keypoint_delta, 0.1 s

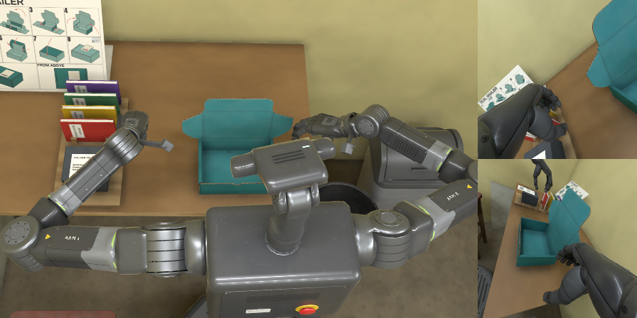R 272 1468 864, -18 98 -10, -85 -10 51, 72, tips 15 3 125, 21 90 126, 4 90 126, -13 91 122, -27 91 109. L -187 1436 869, 1 99 17, -3 17 -98, 35, tips 15 -21 124, 21 -72 126, 4 -72 126, -13 -72 121, -28 -74 109. Base. Camera 2420, 5 87 49, 100 -5 0

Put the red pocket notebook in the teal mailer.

R500500500500499501500499501t500500500i500500500m500500500r500500500l500501499 L428498529501500500498500500t500500500i500500500m500500500l500500500 B500500500
